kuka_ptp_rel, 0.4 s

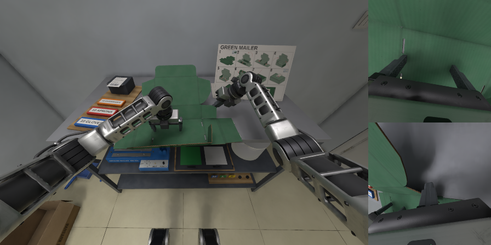R joints 52 15 -20 58 52 -82 6, 629 -158 50, 29 48 -83, 15 -88 -46, 0. L joints 51 17 -56 89 40 -98 54, 503 78 17, 22 1 -97, 3 -100 0, 110. Torso joints 417. Base. Head 0 46. Camera 119 0 452, 70 0 -72, 0 -100 0

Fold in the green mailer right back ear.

R: PTP_REL {A1 -5.19, A2 -0.89, A3 -3.93, A4 19.24, A5 -4.70, A6 -9.02, A7 15.26}
L: GRIP(110.0)
